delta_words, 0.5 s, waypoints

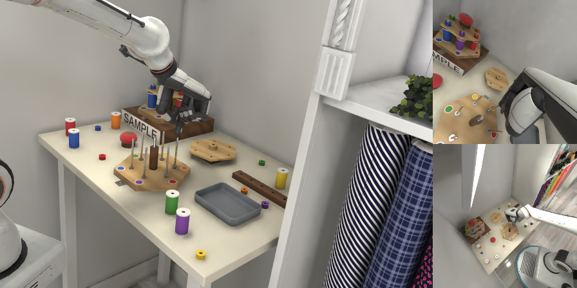R -50 448 1071, 0 100 0, 73 0 69, 0, tips 30 62 114, 25 67 176, 9 62 105, -14 57 94, -32 55 85. Camera 587, 5 41 91, 99 -12 0

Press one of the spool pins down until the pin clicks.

R left 3 down 17 tipaway 0t500500500i500501500m500500500r500500500l500500500
